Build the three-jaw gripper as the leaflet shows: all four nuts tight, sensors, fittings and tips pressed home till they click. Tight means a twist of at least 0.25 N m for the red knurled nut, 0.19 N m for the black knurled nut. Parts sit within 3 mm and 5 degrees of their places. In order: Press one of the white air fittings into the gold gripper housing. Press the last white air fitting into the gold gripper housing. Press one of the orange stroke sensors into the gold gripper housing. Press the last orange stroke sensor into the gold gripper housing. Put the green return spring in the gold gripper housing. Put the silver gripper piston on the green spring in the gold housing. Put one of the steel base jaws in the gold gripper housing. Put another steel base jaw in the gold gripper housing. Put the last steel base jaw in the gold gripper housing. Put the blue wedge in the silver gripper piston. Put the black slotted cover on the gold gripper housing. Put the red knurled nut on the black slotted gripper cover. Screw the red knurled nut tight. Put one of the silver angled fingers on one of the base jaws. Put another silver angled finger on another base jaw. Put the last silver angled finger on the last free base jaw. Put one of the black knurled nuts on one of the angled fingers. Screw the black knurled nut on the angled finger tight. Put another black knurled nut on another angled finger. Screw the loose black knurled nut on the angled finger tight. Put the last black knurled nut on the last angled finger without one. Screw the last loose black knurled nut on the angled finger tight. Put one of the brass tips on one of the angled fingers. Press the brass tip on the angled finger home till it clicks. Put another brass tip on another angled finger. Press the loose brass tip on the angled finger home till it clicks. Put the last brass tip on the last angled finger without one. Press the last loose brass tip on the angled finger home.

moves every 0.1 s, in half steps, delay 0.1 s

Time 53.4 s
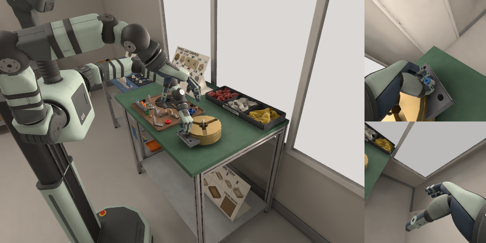C532 R493570400500600500600500505081t513490603i518589604m503589605r489590602e401524378 L491670495486598488447503585008t513476605i521454606m506456605r491464547e432596556

L497516501t501485495m499502499
L500500500
Li496512495
L500500500t502486496m500503499
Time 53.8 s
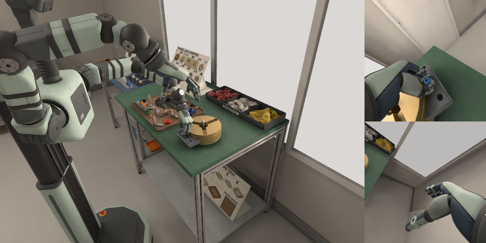C532 R493570400500600500600500505081t513490603i518589604m503589605r489590602e402525378 L491670495486598488447503585007t512474604i521454606m505456605r491464547e432596555

hold
hold
hold
Lt502490498i498509497m500501500
